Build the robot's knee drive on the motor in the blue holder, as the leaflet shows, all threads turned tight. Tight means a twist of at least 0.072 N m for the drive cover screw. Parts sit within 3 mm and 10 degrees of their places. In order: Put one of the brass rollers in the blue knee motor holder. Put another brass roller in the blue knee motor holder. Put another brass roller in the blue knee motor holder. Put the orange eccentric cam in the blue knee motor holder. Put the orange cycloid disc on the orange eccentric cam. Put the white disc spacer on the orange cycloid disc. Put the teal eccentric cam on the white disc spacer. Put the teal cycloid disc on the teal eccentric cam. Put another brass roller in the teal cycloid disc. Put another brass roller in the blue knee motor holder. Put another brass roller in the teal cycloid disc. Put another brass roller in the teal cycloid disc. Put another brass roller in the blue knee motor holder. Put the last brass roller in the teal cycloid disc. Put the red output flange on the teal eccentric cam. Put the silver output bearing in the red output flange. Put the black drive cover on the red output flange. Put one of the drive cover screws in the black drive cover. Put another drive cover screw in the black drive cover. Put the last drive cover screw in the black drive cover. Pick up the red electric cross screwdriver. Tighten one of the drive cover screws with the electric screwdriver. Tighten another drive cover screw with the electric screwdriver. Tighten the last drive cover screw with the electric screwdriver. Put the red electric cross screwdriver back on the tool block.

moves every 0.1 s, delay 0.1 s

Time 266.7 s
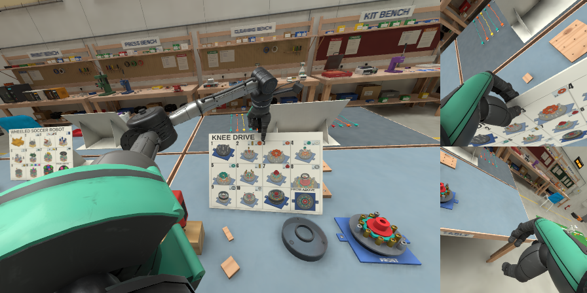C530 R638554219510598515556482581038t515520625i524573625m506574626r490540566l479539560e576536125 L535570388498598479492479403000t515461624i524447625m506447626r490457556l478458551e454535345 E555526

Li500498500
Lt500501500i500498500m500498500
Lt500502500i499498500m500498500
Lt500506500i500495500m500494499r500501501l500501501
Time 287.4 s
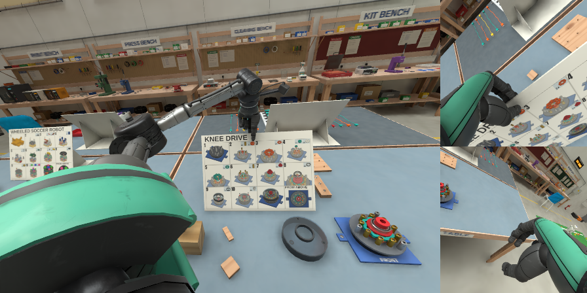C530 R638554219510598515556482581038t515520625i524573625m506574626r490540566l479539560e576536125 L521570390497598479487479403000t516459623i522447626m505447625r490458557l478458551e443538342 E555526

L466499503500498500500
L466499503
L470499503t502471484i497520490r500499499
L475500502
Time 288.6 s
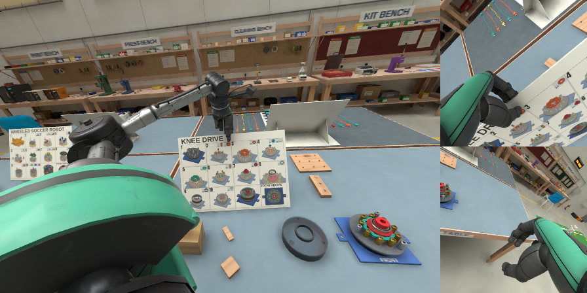C530 R638554219510598515556482581038t515520625i524573625m506574626r490540566l479539560e576536125 L501570392498598479489479403003t516462624i523443626m504445625r490457556l478458551e428536335 E555526

Lt499512500i500489499m501489500r500503503
Lt499516501i500485500m501484500r500501505l500501504
Lt499514501i500487500m501486500r500501504l500501503
Lm501491500r500500507l501501506
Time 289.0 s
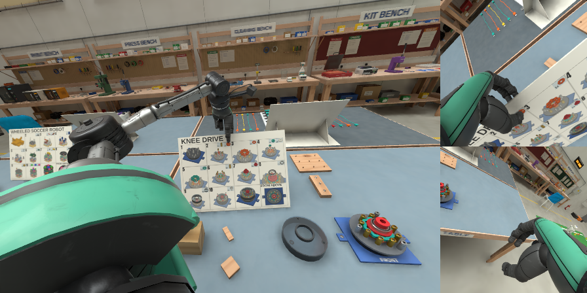C530 R638554219510598515556482581038t515520625i524573625m506574626r490540566l479539560e576536125 L501570392498598479489479403036t515478624i523427626m505428625r490459561l478460554e428536335 E555526

Lr500501505l500500503
Lr500500504l500500503
Ll500500502
hold
hold
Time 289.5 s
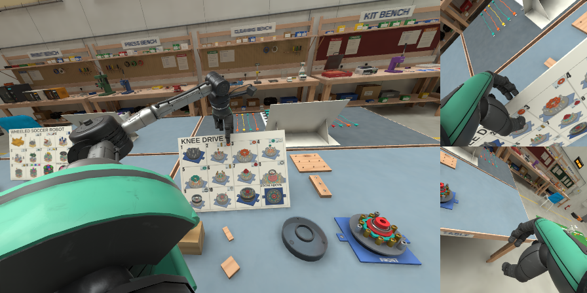C530 R638554219510598515556482581038t515520625i524573625m506574626r490540566l479539560e576536125 L501570392498598479489479403040t515481625i523425626m506426625r490459566l478460559e428536335 E555526

L500492499
L500483499l501501501
L500476500
L501472498501502501500
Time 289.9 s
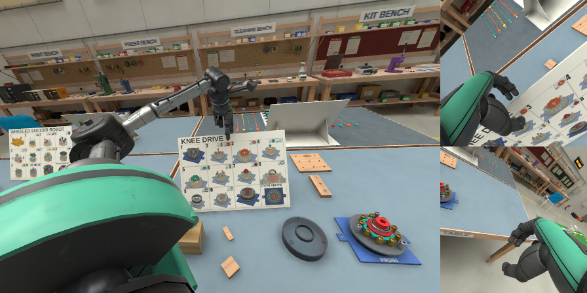C530 R638554219510598515556482581038t515520625i524573625m506574626r490540566l479539560e576536125 L502564392498598479489479403040t515481625i523425626m506426625r490459566l479461560e429535336 E555526

L506470487504510500500
L512470474507520498500
L515471465509528497500
L517474460509531496500
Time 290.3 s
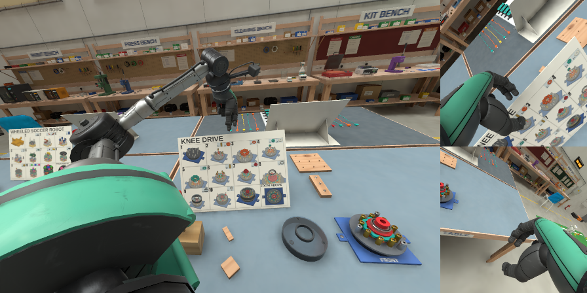C530 R638554219510598515556482581038t515520625i524573625m506574626r490540566l479539560e576536125 L507550381496600492458491410040t515481625i523425626m506426625r490459566l479461560e427534334 E555526

L518484459508532495500
L518495460508533493500
L518502460507533492500e479502484
L518506461505532492500
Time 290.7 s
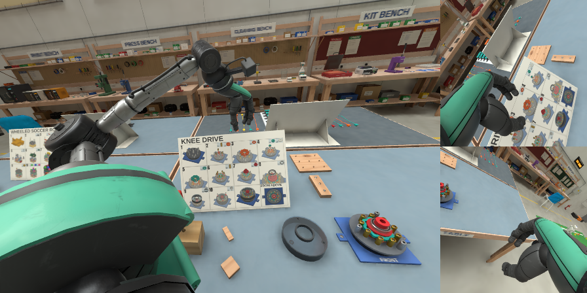C530 R638555219510598515556482581038t515520625i524573625m506574626r490540566l479539560e576536125 L514548366503600503424504435040t515481625i523425626m506426625r490459566l479461560e419534328 E555526

L516510464504530492500
L514513469503526493500
L511511477502520494500
L507508485501513495500
